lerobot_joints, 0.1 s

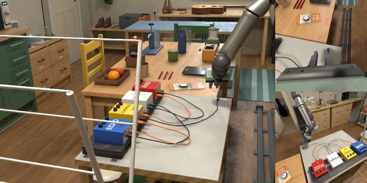R joints 136 27 36 132 86 -48 -41, -187 -402 96, -62 -20 -76, -30 95 -1, 23. Torso joints 487. Base. Camera 1487 -242 712, -88 -30 -36, -31 95 -4
{"j1.pos": 135.6, "j2.pos": 26.7, "j3.pos": 35.8, "j4.pos": 132.3, "j5.pos": 86.1, "j6.pos": -47.8, "j7.pos": -41.0, "grip.pos": 21, "t1.pos": 486.6, "forward.pos": 0.0, "left.pos": 0.0, "turn_left.pos": 0.0}

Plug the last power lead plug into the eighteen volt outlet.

{"j1.pos": 135.9, "j2.pos": 29.2, "j3.pos": 33.9, "j4.pos": 130.1, "j5.pos": 90.3, "j6.pos": -51.8, "j7.pos": -38.2, "grip.pos": 21, "t1.pos": 485.9, "forward.pos": 0.0, "left.pos": 0.1, "turn_left.pos": 0.0}
